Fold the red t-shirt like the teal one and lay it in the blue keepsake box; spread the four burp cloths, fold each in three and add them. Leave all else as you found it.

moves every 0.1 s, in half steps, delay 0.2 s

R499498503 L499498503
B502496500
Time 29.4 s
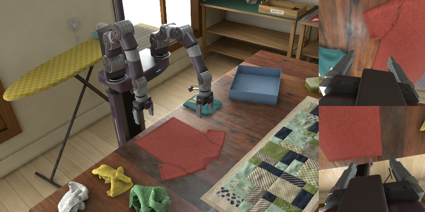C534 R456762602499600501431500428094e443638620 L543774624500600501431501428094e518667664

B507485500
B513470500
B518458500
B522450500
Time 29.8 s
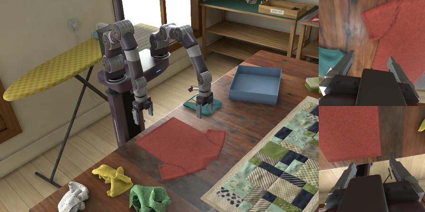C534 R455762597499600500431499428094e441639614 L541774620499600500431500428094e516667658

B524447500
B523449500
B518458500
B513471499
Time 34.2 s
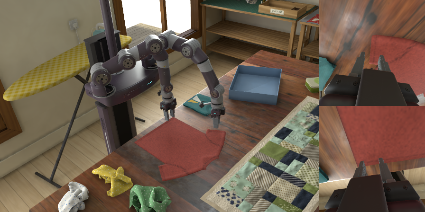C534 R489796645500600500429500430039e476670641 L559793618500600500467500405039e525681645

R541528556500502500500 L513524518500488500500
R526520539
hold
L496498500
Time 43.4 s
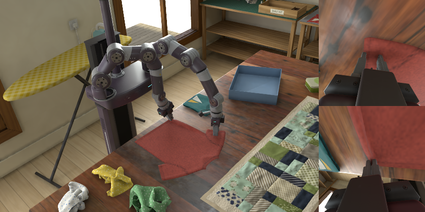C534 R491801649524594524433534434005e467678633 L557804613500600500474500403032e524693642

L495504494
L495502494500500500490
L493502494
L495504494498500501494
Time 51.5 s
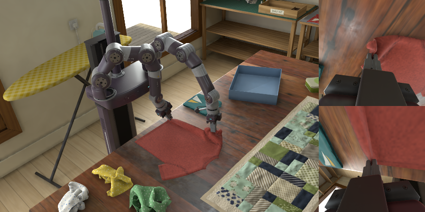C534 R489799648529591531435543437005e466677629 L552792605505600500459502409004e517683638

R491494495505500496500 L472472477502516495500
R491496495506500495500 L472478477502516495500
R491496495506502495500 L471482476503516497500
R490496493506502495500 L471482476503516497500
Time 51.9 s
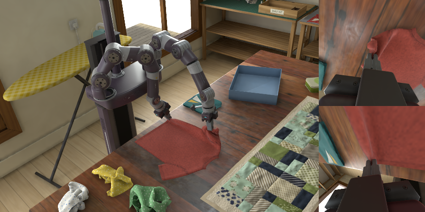C534 R488797647533588535437548439005e466677626 L546785600509600500448505415004e511677636

R490496493505500496500 L471484476502518495500
R490498493505500496500 L469486475502518495500
R491498495506502495500 L469488475502516495500
R490498493506502495500 L471492474500516496500
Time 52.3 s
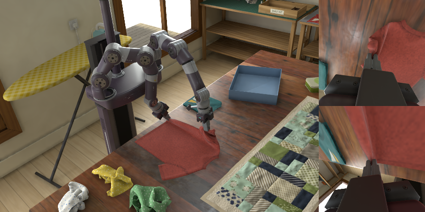C534 R486797645536585538438552442005e465678622 L541782595512599501438508422004e506675633

R490498493505500496500 L469498475502520495500
R490500493505500496500 L469502475504522494500
R490502492506502495500 L468508473504524494500
R489502490506502495500 L468512473504524494500
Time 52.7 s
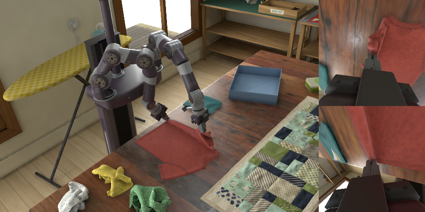C534 R485797644539582541439557444005e465680619 L535781589516599501428512431004e501675630

R487502490505500496500 L466516473506524493500
R488504492505500496500 L468518473506522493500
R490506492506502495500 L469520475504522494500
R490506492506502495500 L469522475504524494500
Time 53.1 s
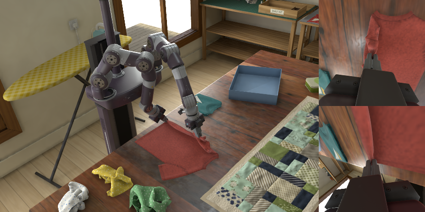C534 R482797642542579544441561447004e465683614 L529784583521598501418518445004e496679626

R490506493504500494500 L470524476504524494500
R490506493504500494500 L473528479505524496500
R490508493505500496500 L473532479505524496500
R491510495505500496500 L475536478506522495500
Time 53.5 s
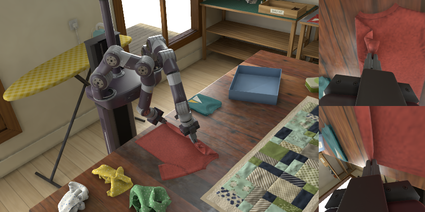C534 R481799640545576547443565450004e464687610 L522789577525597501411523460004e491685622

R491512495505500496500 L476538480506522495500
R498498501500500500500 L498498501500500500500
hold
hold
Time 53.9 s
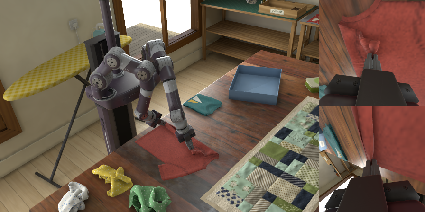C534 R479801639547573549445568452004e464690606 L518796573528596501407528474004e488692619

hold
hold
hold
hold
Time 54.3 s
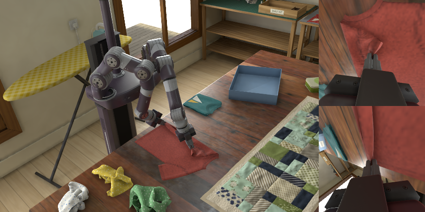C534 R479800639547574549444567452004e464689607 L519794574527596501408526470004e489689620

R499500503
R498502501
R495504498498500501506
R494502496
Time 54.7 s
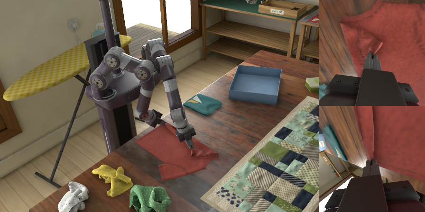C534 R479800639547574549444567452004e464689607 L519794574527596501408526470004e489689620

R497500499500500500511
R498498501
R497496499
R492494493
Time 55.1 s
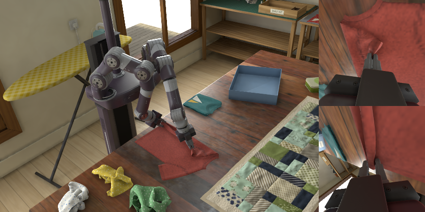C534 R479801638546574548444567451021e464690607 L519794574527596501408526470004e489689620

R485496487
R478496481
R477496478498500501503
R477494478496500502500
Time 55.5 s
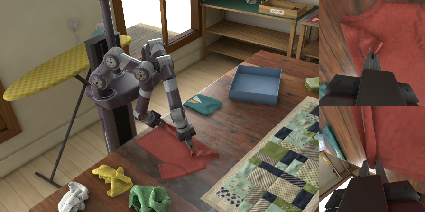C534 R477800636546574549444567452021e462689602 L519794574527596501408526470004e489689620

R478492479495498504500
R478488479494498505500
R478486479492498506505
R478484481492500506500
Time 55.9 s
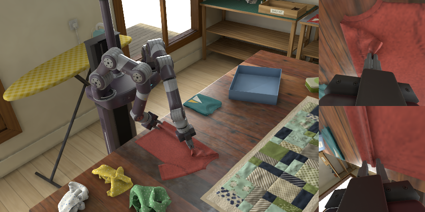C534 R472799631545576547443565450024e459686597 L519794574527596501408526470004e489689620

R480480480494500505500
R480478480494500505500
R479478483494498505500
R487486490495498504500
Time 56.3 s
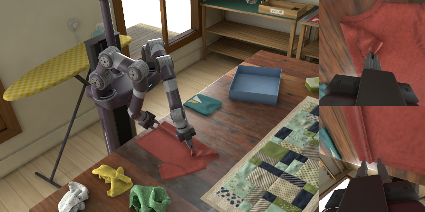C534 R468795627542580543441560446029e456680594 L519794574527596501408526470004e489689620

R495494498499500503503
hold
hold
hold
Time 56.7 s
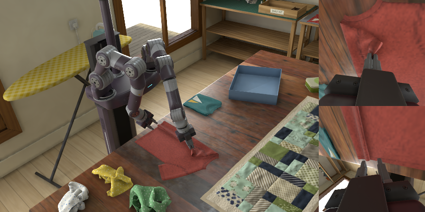C534 R466793625540582542440557445032e455677593 L519794574527596501408526470004e489689620

hold
hold
hold
R502498504
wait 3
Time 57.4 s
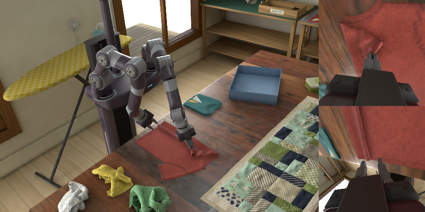C534 R466793625540582542440557445032e455677594 L519794574527596501408526470004e489689620

R494496476493500508500 L496506500501504497500
R488492453485502515500 L493514499501508497500
R485488441482504519500 L492516497501510497500
R480488441480504520500 L494516496501510497500
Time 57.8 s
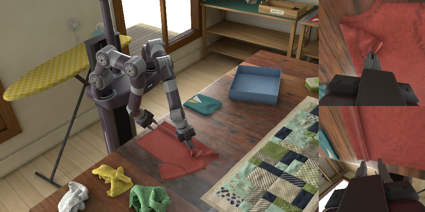C534 R465792620535586538437552442032e453674592 L519795574528596501408527473004e489691619

R478490442479502521500 L495516498
R478490442478504523500 L497516499
R476490443478506523500 L497512499
R475492443478506523500 L497510499500500500508
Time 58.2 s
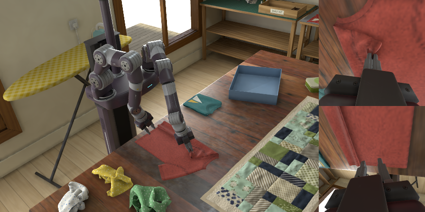C534 R461790607523594524429533438032e450666591 L518799573529596501407529477004e488694619

R471492445479506522500
R471490445479508522500 L498500501500500500518
R471490445479510521500 L498496501
R471488445482510519500 L496496502
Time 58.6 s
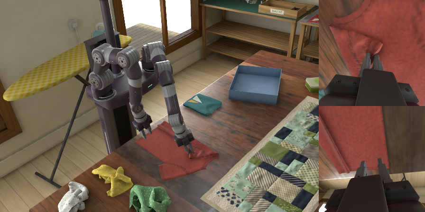C534 R455788595509599509423513438032e447661592 L517801572529596501407529477024e488696618

R476488436488512512500 L488496499
R484488426494512507500 L480496494
R494490419497512503500 L472496491
R500490421498512501500 L471494493
